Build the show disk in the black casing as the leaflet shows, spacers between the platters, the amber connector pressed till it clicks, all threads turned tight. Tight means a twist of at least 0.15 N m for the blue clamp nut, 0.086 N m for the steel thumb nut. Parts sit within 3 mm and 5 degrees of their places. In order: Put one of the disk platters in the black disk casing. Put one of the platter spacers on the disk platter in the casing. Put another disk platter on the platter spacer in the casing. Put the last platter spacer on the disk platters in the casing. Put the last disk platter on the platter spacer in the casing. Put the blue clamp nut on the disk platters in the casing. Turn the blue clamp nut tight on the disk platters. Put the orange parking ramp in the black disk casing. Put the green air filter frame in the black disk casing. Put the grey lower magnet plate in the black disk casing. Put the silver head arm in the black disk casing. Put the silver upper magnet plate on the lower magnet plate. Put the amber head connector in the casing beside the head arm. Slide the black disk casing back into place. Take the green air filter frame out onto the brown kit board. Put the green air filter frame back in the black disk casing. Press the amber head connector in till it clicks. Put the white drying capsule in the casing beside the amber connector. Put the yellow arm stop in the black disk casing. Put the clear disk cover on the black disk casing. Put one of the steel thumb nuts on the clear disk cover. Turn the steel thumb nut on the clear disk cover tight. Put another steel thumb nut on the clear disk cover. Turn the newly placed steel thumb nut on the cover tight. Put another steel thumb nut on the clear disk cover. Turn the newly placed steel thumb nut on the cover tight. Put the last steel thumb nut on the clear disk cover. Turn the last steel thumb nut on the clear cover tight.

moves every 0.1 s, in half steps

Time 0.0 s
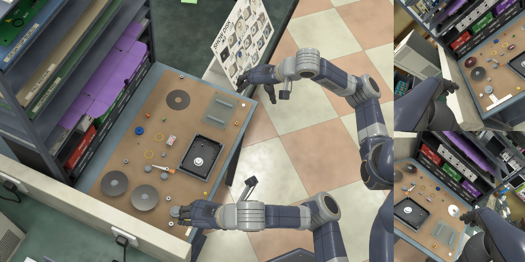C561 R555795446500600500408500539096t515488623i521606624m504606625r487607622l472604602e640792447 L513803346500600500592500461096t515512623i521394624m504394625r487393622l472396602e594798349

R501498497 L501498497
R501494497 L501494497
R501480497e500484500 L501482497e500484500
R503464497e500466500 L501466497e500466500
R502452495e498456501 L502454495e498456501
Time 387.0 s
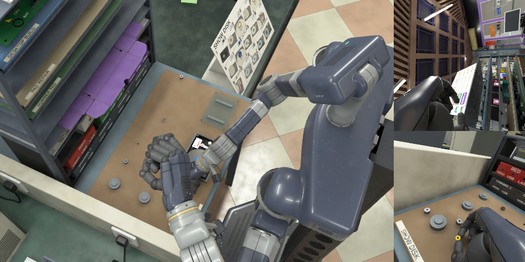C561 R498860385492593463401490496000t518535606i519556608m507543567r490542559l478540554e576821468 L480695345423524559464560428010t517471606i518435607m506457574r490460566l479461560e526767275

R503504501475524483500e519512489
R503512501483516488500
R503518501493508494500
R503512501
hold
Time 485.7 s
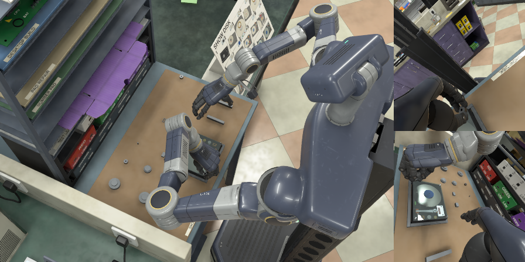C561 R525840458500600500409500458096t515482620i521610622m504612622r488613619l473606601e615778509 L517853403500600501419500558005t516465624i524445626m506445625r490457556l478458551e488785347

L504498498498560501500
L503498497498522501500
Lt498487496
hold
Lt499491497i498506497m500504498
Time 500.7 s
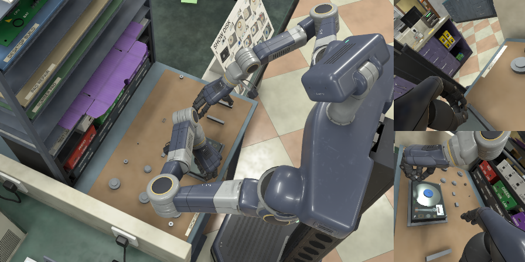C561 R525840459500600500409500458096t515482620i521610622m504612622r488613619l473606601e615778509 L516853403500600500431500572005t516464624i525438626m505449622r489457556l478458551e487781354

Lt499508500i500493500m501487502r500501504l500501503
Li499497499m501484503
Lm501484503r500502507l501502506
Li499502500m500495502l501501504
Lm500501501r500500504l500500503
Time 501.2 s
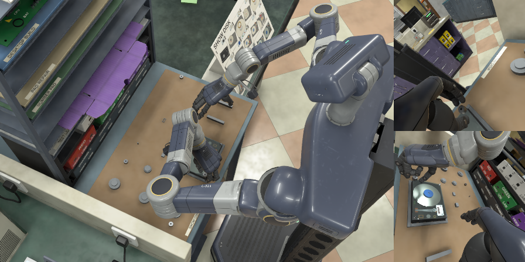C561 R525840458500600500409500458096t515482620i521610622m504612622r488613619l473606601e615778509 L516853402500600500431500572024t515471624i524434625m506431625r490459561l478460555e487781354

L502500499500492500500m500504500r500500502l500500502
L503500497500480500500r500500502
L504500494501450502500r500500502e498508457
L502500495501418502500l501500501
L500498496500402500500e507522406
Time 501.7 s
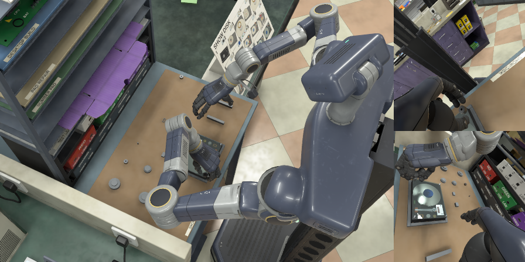C561 R525840459500600500409500458096t515482620i521610622m504612622r488613619l473606601e615778509 L516853402500600500409500542022t515472624i524435626m506435625r490459565l478460558e487784344

L500498496502398499500
L503500497502398499500e525522396
L504500498500402500500
L502498499500434500500l500501501
hold
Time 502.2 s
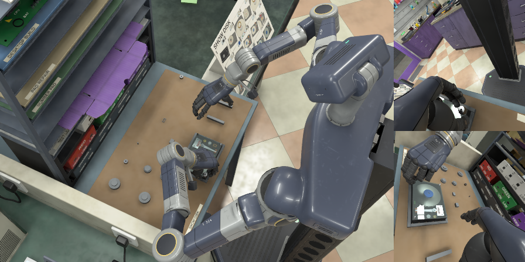C561 R525840458500600500409500458096t515482620i521610622m504612622r488613619l473606601e615778509 L516853402500600500409500458022t515472624i524435626m506435625r490459566l479461559e494789319

L502500499500496500500
Lt500498500i500504500m500503500
Lt500495500i500506500m500505500
Li500506500m500505500
Lt500496500i500506500m500505500
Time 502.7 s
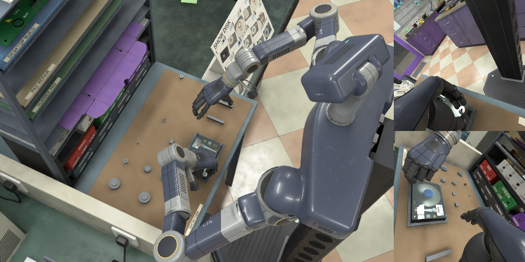C561 R525840458500600500409500458096t515482620i521610622m504612622r488613619l473606601e615778509 L516853402500600500410500456014t515468624i524440626m506439625r490459566l478461560e494789319

Lt500496500i500506500m500505500
Lt500501500i500507500m500505500
Lt500501500i500502499m500506500
Lt500493498i499505498m500503498l501499499
Lt501483495i498507497m499505497r500500497l501499498
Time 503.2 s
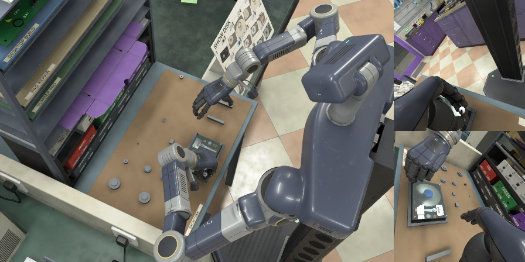C561 R525840458500600500409500458096t515482620i521610622m504612622r488613619l473606601e615778509 L517853402500600500410500456009t515468625i524445626m507444626r490459566l479461560e494789319

Lt502479493i498509496m499506495l501500497
Lt501484495i498508497m499506497r500500497l501500497
L502498499500504500500m500506497r500500497
L503498501500508500500l501500498
L503498501500522500500i498508497m500507497r500500497l500500498
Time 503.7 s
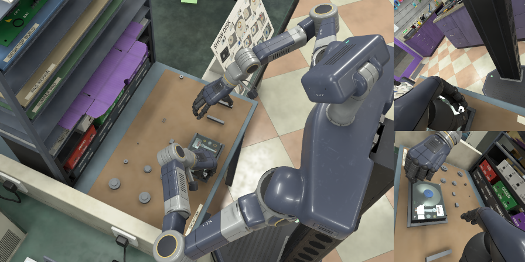C561 R525840458500600500409500458096t515482620i521610622m504612622r488613619l473606601e615778509 L516853402500600500409500458006t515465624i524445626m506443625r490459562l479461556e494789320

L502498499500538500500t501485495l500500498e483488539
L502498499500560500500t501484494i497509496m500508496r500499497l500500498
L502498499500580500500r500499497l500499498
L502498499500588500500t500487495i498508497m500506497l500499498e478478591
L502498499500590500500
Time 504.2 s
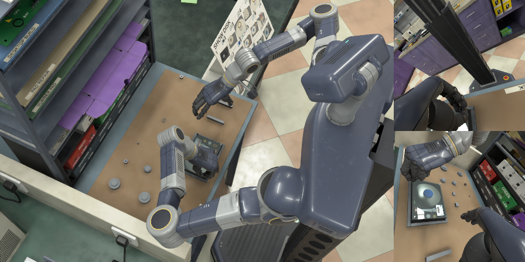C561 R525840458500600500409500458096t515482620i521610622m504612622r488613619l473606601e615778509 L516853402500600500401500510004t518464624i524444626m506445624r490459558l479460553e488785337

L501498497500592500500t497487495i498511496m500504498r500499499l500499499e490474588
L501498497500588500500t495485495i497512495
L500496496500560500500t493484494i496514495m500503498r500499499l500499499
L500496496500524500500t492484494i496514494m500503498r500499499
Lt490484493
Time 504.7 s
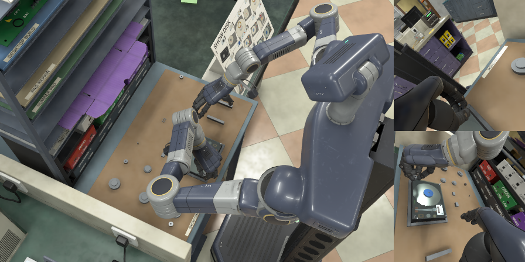C561 R525840459500600500409500458096t515482620i521610622m504612622r488613619l473606601e615778509 L516853403501600500430500572002t522462623i524443626m506448624r490458556l478459551e487781353

Lt489485494i497515494
Lt491487495i498513495
Lt496495498i499505498m500501499
Lt500501500i499499500m500499500
Lt500502500i499497500m500498500
Lt499503500i499497500m500496500
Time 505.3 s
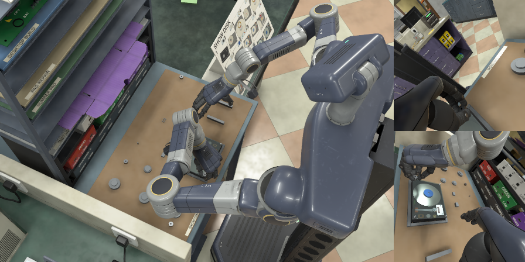C561 R525840459500600500409500458096t515482620i521610622m504612622r488613619l473606601e615778509 L516853403500600500431500572004t523463623i524441626m505448623r490457556l478458551e487781354

Lt499504500i499496500m500495501
Lt496509500i500491499m500488501r500501504l500501503
Lt494509500i500493499m501487501
Lt494505501i500496500m501491501r500503504l501502506
Lm501497501r500501505
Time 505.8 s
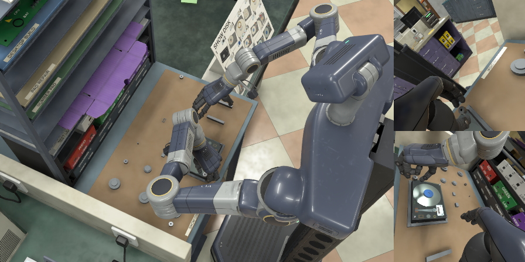C561 R525840458500600500409500458096t515482620i521610622m504612622r488613619l473606601e615778509 L516853402500600500431500572025t517473624i524433625m506433625r490459560l478460554e487781353

Li500501500r500501505l500500503
L502494499t499499500l500500502
L501490497r500500502l500500502
L501484497t499500500r500500502
L501480497e496484500
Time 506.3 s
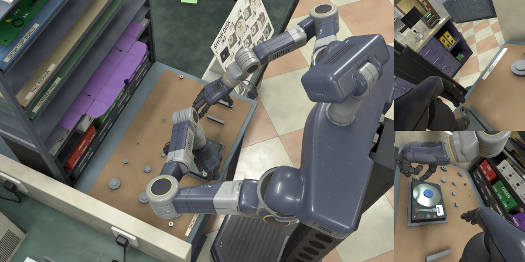C561 R525840459500600500409500458096t515482620i521610622m504612622r488613619l473606601e615778509 L516851402500600500431500572024t515473624i524434625m506433625r490460565l478461559e487781353

L501478497
L503478497
L504484498
L501494497
hold
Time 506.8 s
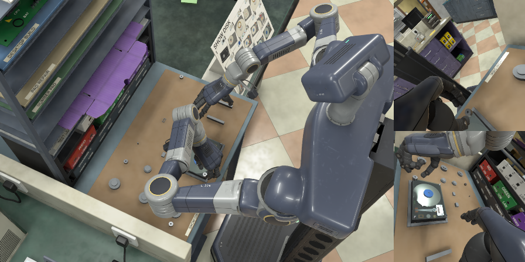C561 R525840459500600500409500458096t515482620i521610622m504612622r488613619l473606601e615778509 L516847402500600500431500572024t515473624i524434625m506433625r490460566l478461559e486778353

hold
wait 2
L488496479
L474494457500502500500
L455494431e491484434
L444498411500504500500e494478419
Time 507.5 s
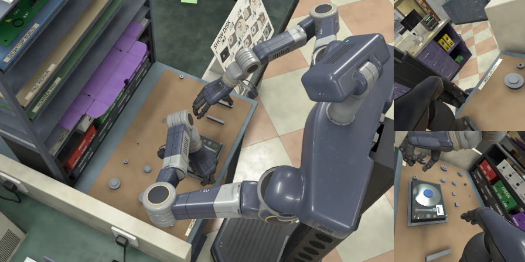C561 R525840459500600500409500458096t515482620i521610622m504612622r488613619l473606601e615778509 L512846396500600500431500573024t515473624i524434625m506433625r490460566l478461559e485776344

L436498400e500476410
L433498399500504500500e506476409
L435500402500504500500e511476418
Rl499503498 L440502409498504501500e514478430
L453512427e513490452
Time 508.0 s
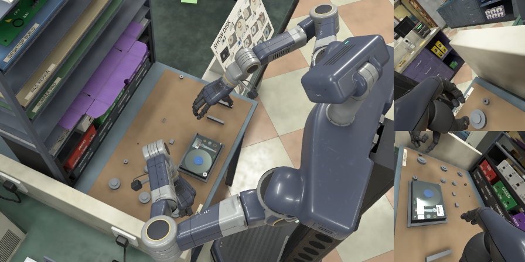C561 R525840458500600500409500458096t515482620i521610622m504612622r488613619l473606601e615778509 L493846367500600500434500575024t515473624i524434625m506433625r490460566l478461559e487770320

L468524449498502501500e511502471
Rl499503498 L484534474e505512491
Rl499504497 L497536493e502518504
L502524499e501514506
L502508499501500502500e499500503
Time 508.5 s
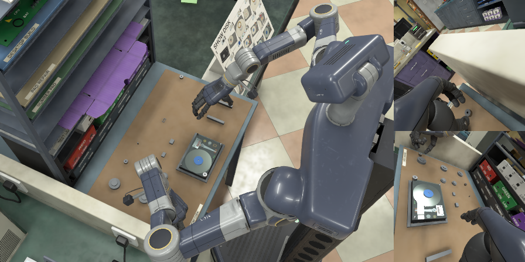C561 R525840458500600500409500458096t515482620i521611622m504612622r488613619l472609599e615778509 L488854360500600500435500576024t515473624i524434625m506433625r490460566l478461559e489772317

Le499500503
hold
L502498499
L502500499
L503512501
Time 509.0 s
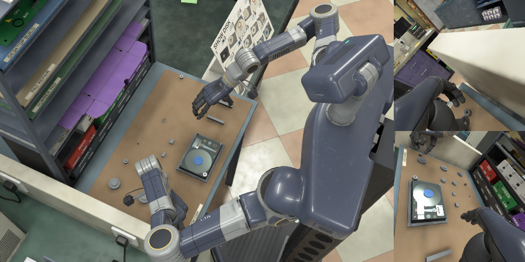C561 R525840458500600500409500458096t515482620i521611622m504612622r488613619l472608599e615778509 L488855360500600500435500576024t515473624i524434625m506433625r490460566l478461559e489772317

L504526500
L504528498
L502520499
L502510499
hold
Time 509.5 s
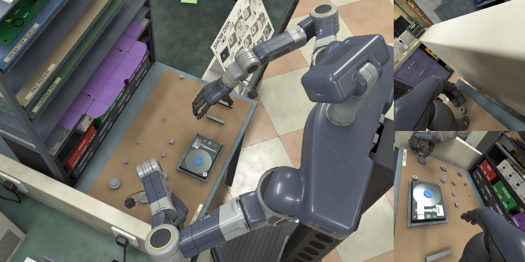C561 R525840458500600500409500458096t515482620i521611622m504612622r488613619l472608599e615778509 L488860360500600500435500576024t515473624i524434625m506433625r490460566l478461559e489776318

hold
Lt500496500i500504500m500504500
Lt500495500i500505500m500505500
Lt500495500i500505500m500505500
Lt500495500i500505500m500505500
Lt500496500i500505500m500505500
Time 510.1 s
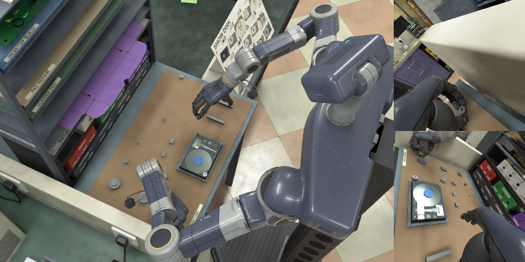C561 R525840458500600500409500458096t515482620i521611622m504612622r488613619l472608599e615778509 L488860360500600500435500576012t515467624i524440625m506440625r490460566l478461559e489776318

Lt500496500i500505500m500505500
Lt499500500m500505500
Li500500499m500505500
Lt500498499i500502499m500501499
Lt501492498i499503499m500501499r500500499
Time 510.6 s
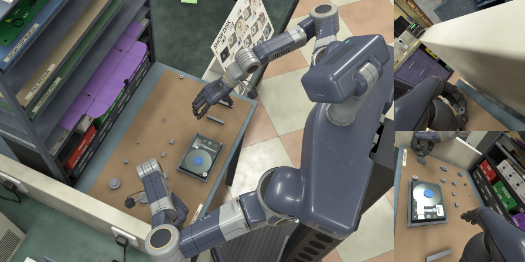C561 R525840458500600500409500458096t515482620i521611622m504612622r488613619l472608599e615778509 L488860360500600500435500576008t515467625i524443625m506445625r490460566l478461559e489776318

Lm500500499r500500497l501500498
hold
Lt501495499i499504499m500502499r500500497l501500497
Lr500499498
Lr500499498l500499498
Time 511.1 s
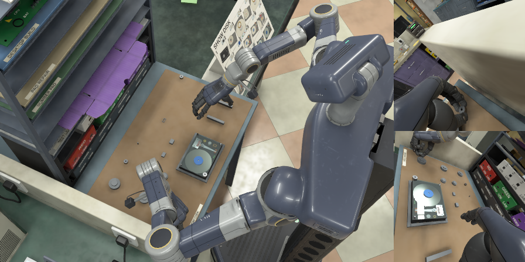C561 R525840458500600500409500458096t515482620i521611622m504612622r488613619l472608599e615778509 L488860360500600500435500576007t515465625i524443626m506444625r490460562l479461556e489776318

hold
L502492499
L502482499
L501468497t501494498r499500499
L503456501500496500500e496474495
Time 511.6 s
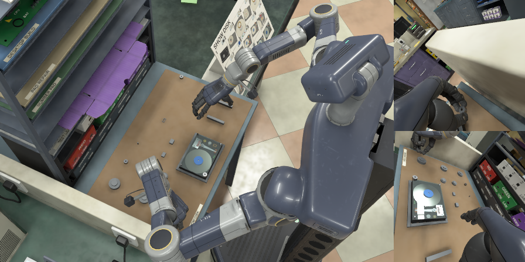C561 R525840458500600500409500458096t515482620i521611622m504612622r488613619l472608599e615778509 L488855360500600500435500576007t515465624i524443626m506444625r490459561l479460555e489774317

L506450517500478500500l500500499
L507452534500458500500r500499499
L507472548500440500500
L510492555500430500500i499505499r500499499e502520508
L512500559500428500500e504524505
